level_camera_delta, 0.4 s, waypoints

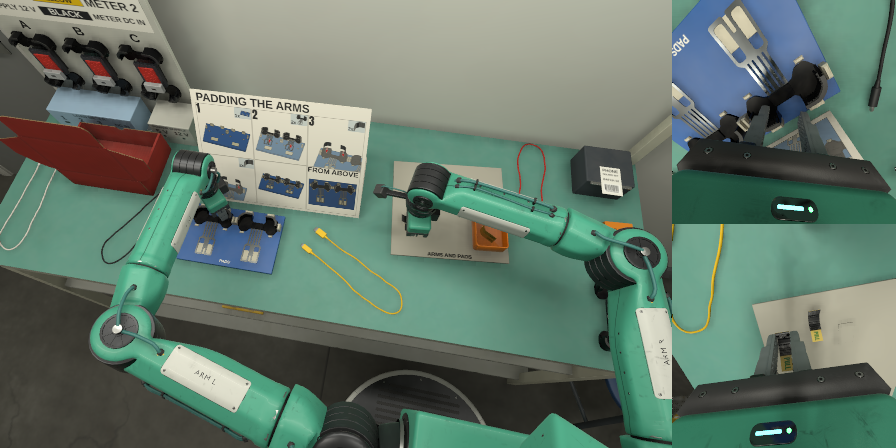R 173 918 382, -1 100 -1, 9 1 100, 17. L -319 965 456, -1 100 -1, -58 0 81, 39. Base. Camera 996, -1 92 39, 100 1 0

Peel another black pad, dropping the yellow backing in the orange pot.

R500501500500500500498 L504500502499499499500 B500500500
